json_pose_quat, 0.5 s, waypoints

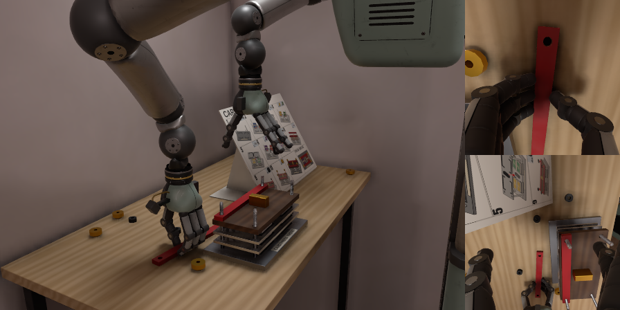R 421 -186 987, 0 1 -100, -100 2 0, 126, tips 0 -75 145, 23 99 132, 0 74 146, -23 96 135. L 463 74 817, 1 0 -100, 99 -15 1, 17, tips 0 18 144, 23 -17 146, 0 -17 146, -23 -17 146. Base. Camera -42 741 1250, 47 -84 -27, -88 -48 -2
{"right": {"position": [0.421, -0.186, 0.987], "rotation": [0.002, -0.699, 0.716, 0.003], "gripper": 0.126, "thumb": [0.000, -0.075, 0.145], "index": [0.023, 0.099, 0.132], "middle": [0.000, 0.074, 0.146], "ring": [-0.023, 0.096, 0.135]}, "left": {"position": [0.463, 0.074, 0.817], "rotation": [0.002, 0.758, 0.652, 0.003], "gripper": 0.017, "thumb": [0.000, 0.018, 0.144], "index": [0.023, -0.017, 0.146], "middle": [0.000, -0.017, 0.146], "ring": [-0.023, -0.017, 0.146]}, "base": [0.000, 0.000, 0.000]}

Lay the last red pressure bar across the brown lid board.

{"right": {"thumb": [0.000, -0.076, 0.145], "index": [0.023, 0.103, 0.128], "ring": [-0.023, 0.100, 0.131]}, "left": {"position": [0.460, 0.072, 0.853], "rotation": [0.000, 0.755, 0.656, 0.003], "gripper": 0.001, "thumb": [0.000, -0.004, 0.135], "index": [0.023, -0.005, 0.142], "middle": [0.000, -0.006, 0.142], "ring": [-0.023, -0.006, 0.142]}}
